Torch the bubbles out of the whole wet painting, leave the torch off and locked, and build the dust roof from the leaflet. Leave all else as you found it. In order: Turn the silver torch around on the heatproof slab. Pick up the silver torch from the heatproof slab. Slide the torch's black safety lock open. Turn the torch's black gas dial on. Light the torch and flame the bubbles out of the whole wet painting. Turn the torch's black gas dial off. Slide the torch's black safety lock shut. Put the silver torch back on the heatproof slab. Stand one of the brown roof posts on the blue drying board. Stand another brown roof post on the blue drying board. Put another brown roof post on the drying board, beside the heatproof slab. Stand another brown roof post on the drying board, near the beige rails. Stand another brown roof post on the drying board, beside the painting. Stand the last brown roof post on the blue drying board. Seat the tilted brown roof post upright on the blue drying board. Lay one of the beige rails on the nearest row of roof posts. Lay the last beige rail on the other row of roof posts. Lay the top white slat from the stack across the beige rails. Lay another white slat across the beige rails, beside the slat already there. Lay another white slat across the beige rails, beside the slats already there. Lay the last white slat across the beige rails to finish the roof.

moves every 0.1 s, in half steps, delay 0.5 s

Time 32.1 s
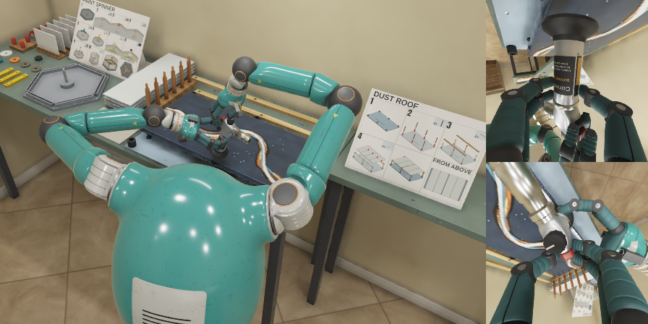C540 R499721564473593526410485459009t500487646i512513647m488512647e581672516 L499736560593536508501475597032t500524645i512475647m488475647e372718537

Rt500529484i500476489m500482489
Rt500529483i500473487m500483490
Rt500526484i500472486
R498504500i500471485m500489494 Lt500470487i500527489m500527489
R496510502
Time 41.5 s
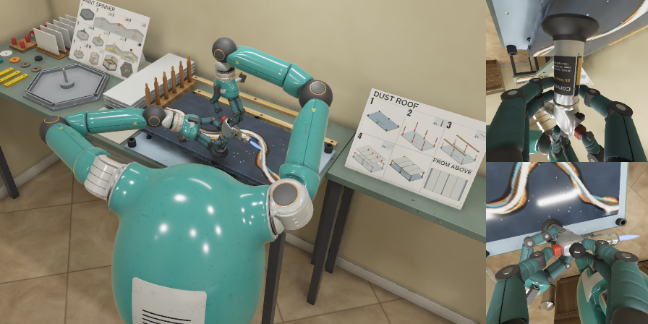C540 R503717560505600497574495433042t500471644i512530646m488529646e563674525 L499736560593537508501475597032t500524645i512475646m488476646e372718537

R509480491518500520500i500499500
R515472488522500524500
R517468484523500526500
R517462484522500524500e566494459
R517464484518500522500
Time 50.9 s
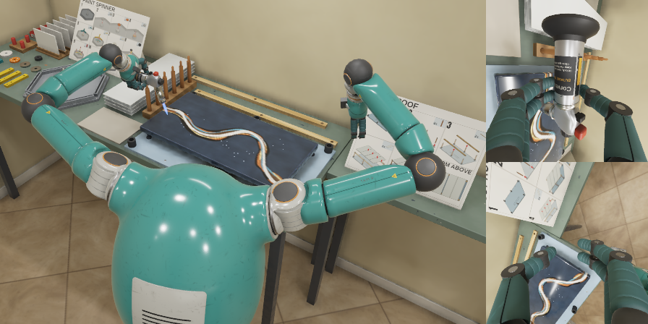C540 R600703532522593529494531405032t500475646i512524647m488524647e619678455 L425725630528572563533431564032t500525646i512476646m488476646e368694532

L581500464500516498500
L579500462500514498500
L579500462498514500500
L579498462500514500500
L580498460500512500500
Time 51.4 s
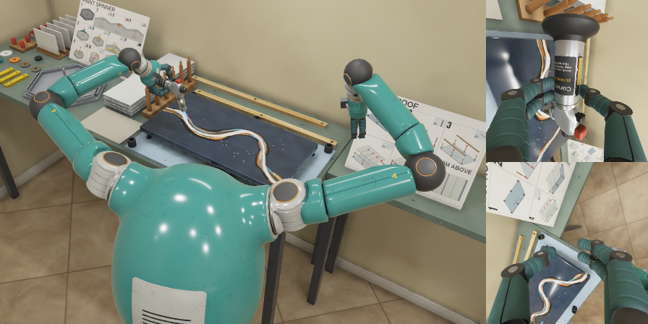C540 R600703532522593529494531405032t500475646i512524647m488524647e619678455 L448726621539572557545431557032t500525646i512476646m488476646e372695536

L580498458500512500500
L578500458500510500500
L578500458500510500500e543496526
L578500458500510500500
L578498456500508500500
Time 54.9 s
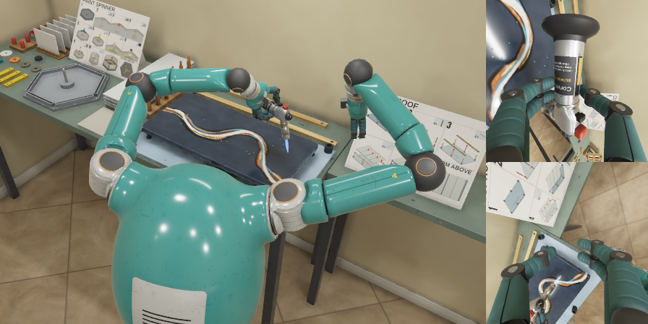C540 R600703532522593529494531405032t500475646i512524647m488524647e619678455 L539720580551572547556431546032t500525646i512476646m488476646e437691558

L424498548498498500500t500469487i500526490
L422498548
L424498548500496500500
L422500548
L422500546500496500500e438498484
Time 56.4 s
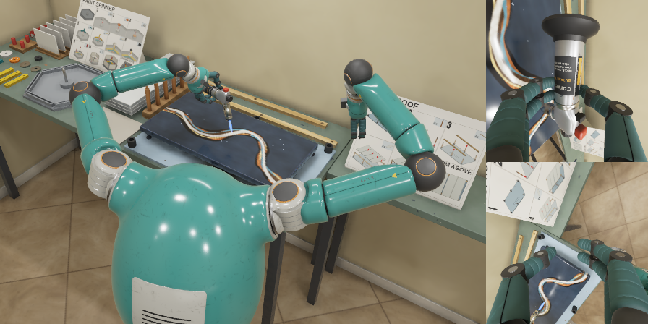C540 R600703532522593529494531405032t500475646i512524647m488524647e619678455 L489726612545572552550431552032t500525646i512476646m488476646e395696552

L419498536500486500500
L419498536500484500500
L419500534500484500500
L417498534502482500500
L419498534502482502500
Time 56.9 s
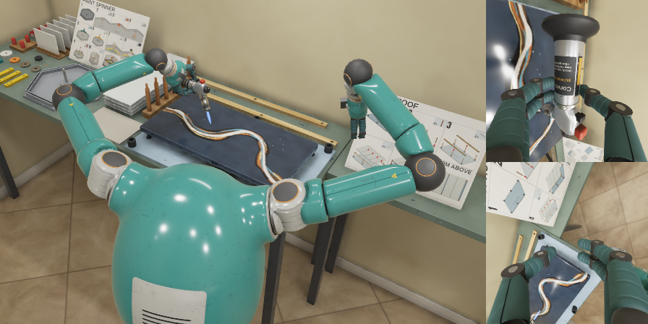C540 R600703532522593529494531405032t500475646i512524647m488524647e619679455 L467726623539572557544431557032t500525646i512476646m488476646e385696547

L419498534500480502500
L419498532500478500500
L419498530500478500500
L421500530500478500500e493494493
L434500529500480500500e500494498
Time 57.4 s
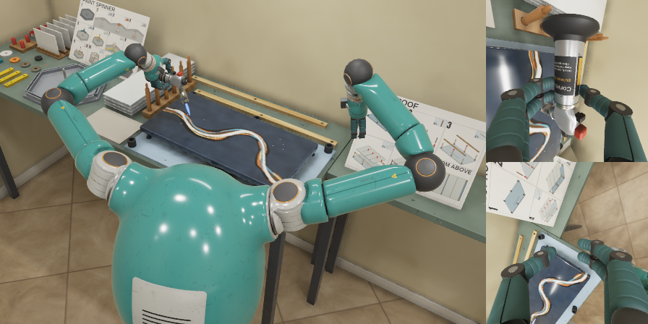C540 R600703532522593529494531405032t500475646i512524647m488524647e619679455 L442726634529572563534430564032t500525646i512476646m488476646e378696542

L455498529500482500500
L492498537500484500500
L524498542500486500500
L549498527
L561498506502504502500
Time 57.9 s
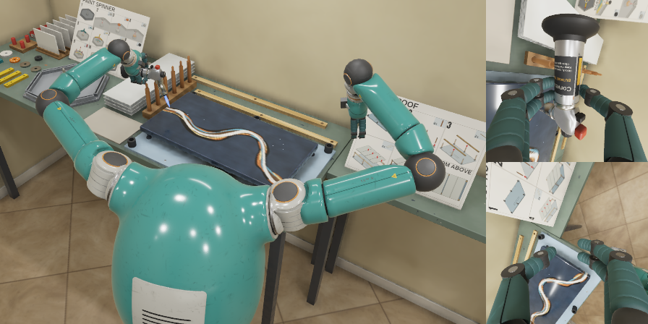C540 R600703532522593529494531405032t500475646i512524647m488524647e619679455 L422726642517572567522431569032t500525646i512476646m488476646e375695539

L571498485502514500500
L580498472500520500500
L583498466500522500500
L583498466500520500500
L581500466500520500500
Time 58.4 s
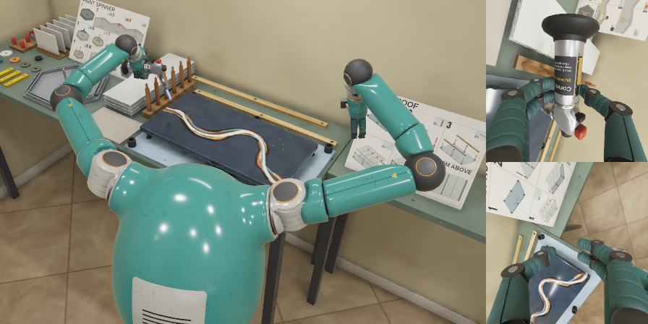C540 R600703532522593529494531405032t500475646i512524647m488524647e619678455 L423726651509572568513431571032t500525646i512476646m488476646e383696546

L581500466500520500500
L581498464500518500500e517494508
L581498464500516500500
L583498462500516500500
L579500462500514498500
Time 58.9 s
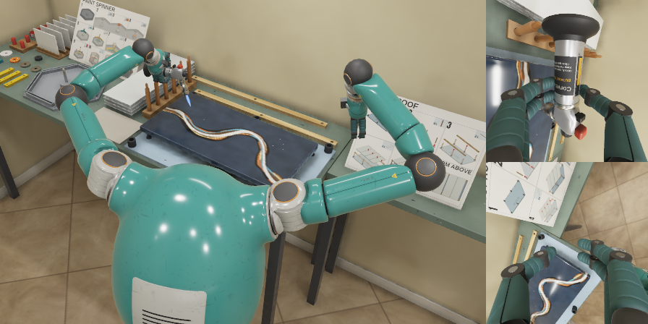C540 R600703532522593529494531405032t500475646i512524647m488524647e619678455 L445726644521572566526431567032t500525646i512476646m488476646e386696548

L579498462500514498500
L578498460500514500500
L580498458500512500500
L580500458500510500500
L578500458500510500500e542492514
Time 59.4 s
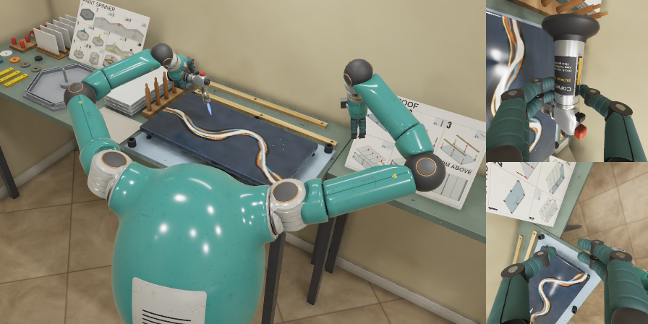C540 R600703532522593529494531405032t500475646i512524647m488524647e619678455 L468726634531572562536431562032t500525646i512476646m488476646e392696551

L578498458500510500500
L578498456500508500500t500468486i500525490m500525490
L578500454500506500500
L576500456500506500500
L578498454500506500500
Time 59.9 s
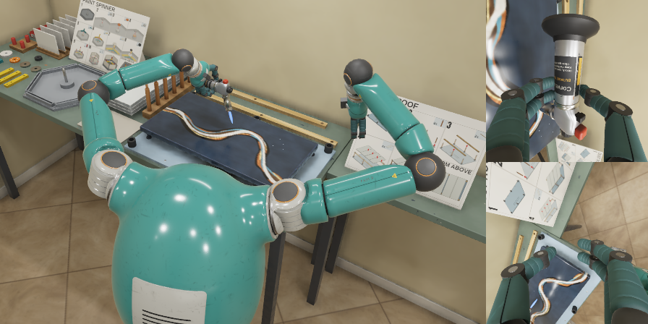C540 R600703532522593529494531405032t500475646i512524647m488524647e619678455 L487726624538572558542431558032t500525646i512476646m488476646e401697555

L576498452500504500500
L578498452500504498500
L576500452
L574500453500502500500e566488498
L576498450
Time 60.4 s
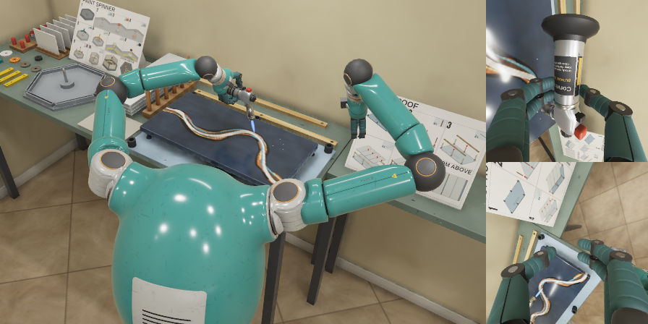C540 R600703532523593529494531405032t500475646i512524647m488524647e619678455 L511726610542572555547431555032t500525646i512476646m488476646e414695558

L574498451
L566500453
L557492462
L533480485500498500500
L511464507500496500500
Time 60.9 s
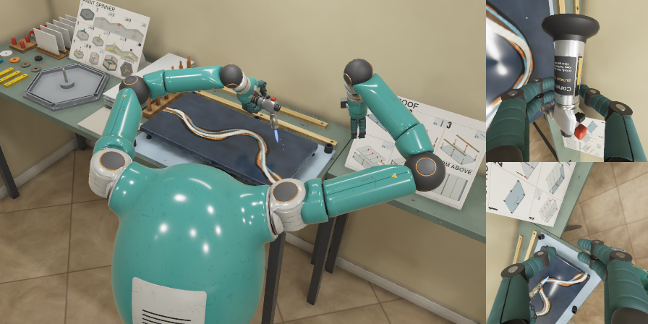C540 R600703532523593529494531405032t500475646i512524647m488524647e619678455 L530726599544572554548431554032t500525646i512476646m488476646e431694559

L492446525500494500500
L485438534500492500500
L485448532
L490468519500498500500
L495484511
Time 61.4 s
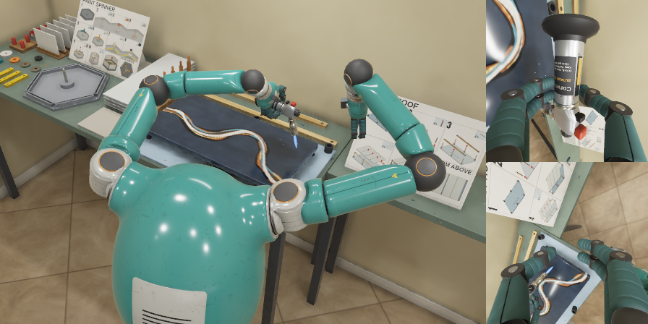C540 R600703532522593529494531405032t500475646i512524647m488524647e619678455 L546723589543572554548431554032t500525646i512476646m488476646e447692556

hold
hold
L500498498
L502500498502498500500
L506510497
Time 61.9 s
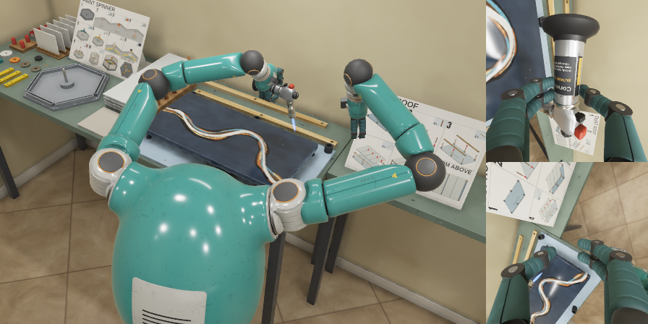C540 R600703532522593529494531405032t500475646i512524647m488524647e619678455 L543711596540572556545431556032t500525646i512476646m488476646e447686555

L516524496500496500500
L528546495500494498500
L536560495500492498500
L526554499500492500500
L509538505500494500500
L476520520
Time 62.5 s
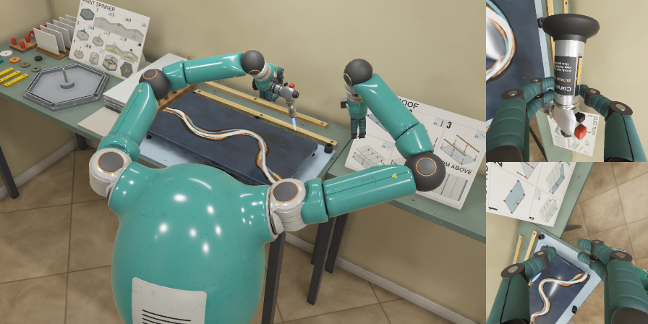C540 R600703532522593529494531405032t500475646i512524647m488524647e619678455 L544712596540572557545431556032t500525646i512476646m488476646e448686555

L447508537
L430500547
L426500549
L424498550
L424498548
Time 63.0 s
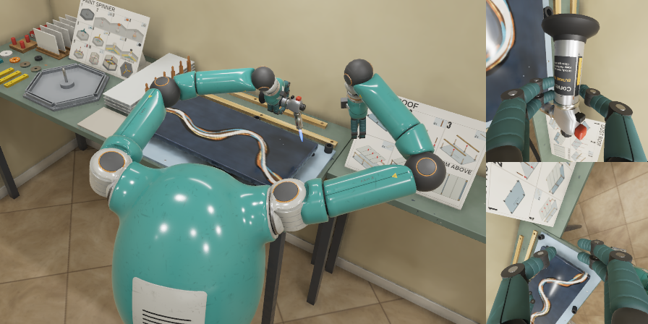C540 R600703532522593529494531405032t500475646i512524647m488524647e619678455 L550725596537572559541431559032t500525646i512476646m488476646e455692554

L422498548500498500500
L422498548e438498502
L422498546500496500500e440496500
L422500544500494500500
L422500546500494500500
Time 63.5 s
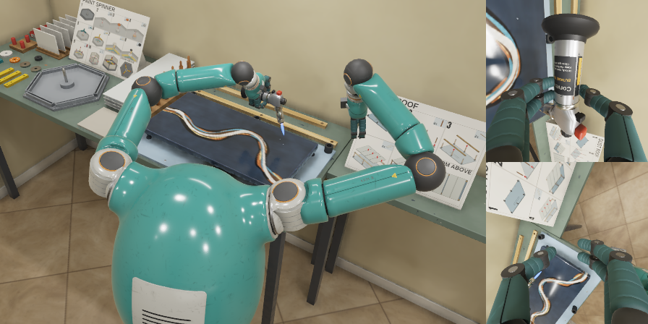C540 R600703532522593529494531405032t500475646i512524647m488524647e619678455 L534726607537572559541431559032t500525646i512476646m488476646e439694558

L422496544500494500500
L420500542500492500500
L420498542500492500500
L420498542500490500500
L420500542500490500500
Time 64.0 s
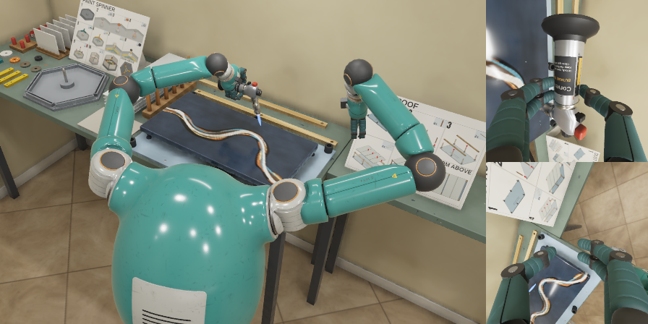C540 R600703532522593529494531405032t500475646i512524647m488524647e619678455 L511726621535572560539431561032t500525646i512476646m488476646e422695559

L420500540500488500500
L421498538500488500500
L421498538500486500500
L419498538500486500500
L419500536500486500500
